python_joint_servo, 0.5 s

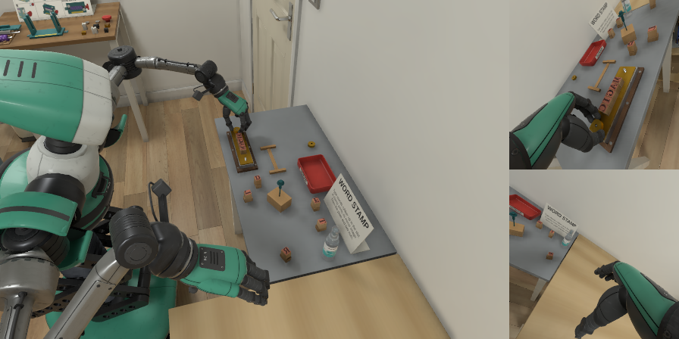R joints 106 84 -46 115 -92 95 -150, 491 -359 226, 0 0 -100, 100 0 0, 96, tips 15 -12 123, 21 106 124, 4 106 125, -13 107 122, -28 104 102. L joints 126 86 -100 118 90 -58 6, 537 301 43, -1 0 -100, -89 45 0, 20, tips 18 -29 124, 24 -64 125, 6 -65 125, -10 -40 60, -22 -40 54. Torso joints 91. Camera 521 -605 765, 6 69 -72, 99 -10 -1
right.servo_j([1.853, 1.462, -0.795, 2.007, -1.611, 1.654, -2.627])
right.gripper.move(0.096)
right.move_thumb(0.015, -0.012, 0.123)
right.move_index(0.021, 0.106, 0.124)
right.move_middle(0.004, 0.106, 0.125)
right.move_ring(-0.013, 0.107, 0.122)
right.move_little(-0.028, 0.104, 0.102)
left.servo_j([2.198, 1.501, -1.746, 2.058, 1.572, -1.006, 0.107])
left.gripper.move(0.020)
left.move_thumb(0.018, -0.029, 0.124)
left.move_index(0.024, -0.064, 0.125)
left.move_middle(0.006, -0.065, 0.125)
left.move_ring(-0.010, -0.040, 0.060)
left.move_little(-0.022, -0.040, 0.054)
torso.move(0.091)

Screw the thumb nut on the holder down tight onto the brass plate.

right.servo_j([1.796, 1.460, -0.744, 2.010, -1.618, 1.654, -2.627])
left.servo_j([2.254, 1.314, -1.816, 2.199, 1.047, -1.481, 1.434])
left.gripper.move(0.023)
left.move_thumb(0.016, -0.029, 0.123)
left.move_index(0.023, -0.067, 0.125)
left.move_middle(0.006, -0.067, 0.124)
left.move_little(-0.021, -0.040, 0.054)
torso.move(0.093)
